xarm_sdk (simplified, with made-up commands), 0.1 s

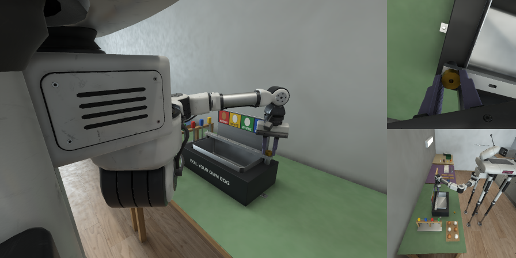R 793 48 944, 0 0 -100, -47 88 0, 25. Base. Camera 137 -251 1275, 61 72 -33, 76 -65 -1
arm.set_servo_cartesian([792.6, 48.1, 943.7, 180.0, 0.1, -151.8])
arm.set_gripper_position(197)
base.move(0.0, 0.0, 0.0)

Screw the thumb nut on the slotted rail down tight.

arm.set_servo_cartesian([790.7, 49.2, 943.7, 179.9, -0.4, -182.8])
arm.set_gripper_position(151)
base.move(-0.2, 0.1, 0.0)
